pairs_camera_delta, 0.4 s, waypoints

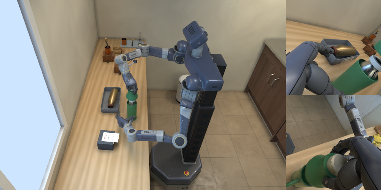R -80 -36 1593, -3 74 68, 58 56 -58, 50, tips 15 15 124, 24 80 126, 6 80 126, -10 43 56, -22 42 51. L -120 149 1606, 27 -35 90, 96 22 -20, 96, tips 15 11 123, 24 -105 125, 6 -105 125, -10 -41 66, -21 -39 59. Base. Camera 1346, 3 -74 -67

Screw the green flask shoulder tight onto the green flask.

R: position x=+0 y=+0 z=+0 grip=-14 thumb thumb_x=+3 thumb_y=+41 thumb_z=-14 index index_x=-2 index_y=-23 index_z=-4 middle middle_x=+1 middle_y=-21 middle_z=-5 ring ring_x=+0 ring_y=+0 ring_z=+0 little little_x=+0 little_y=+0 little_z=+0 | L: position x=+33 y=-41 z=+106 thumb thumb_x=+0 thumb_y=+0 thumb_z=+1 index index_x=+0 index_y=+0 index_z=+0 middle middle_x=+0 middle_y=+0 middle_z=+0 ring ring_x=+0 ring_y=+0 ring_z=+0 little little_x=+0 little_y=+0 little_z=+0 | base forward=+0 left=+0 turn_left=+0.0
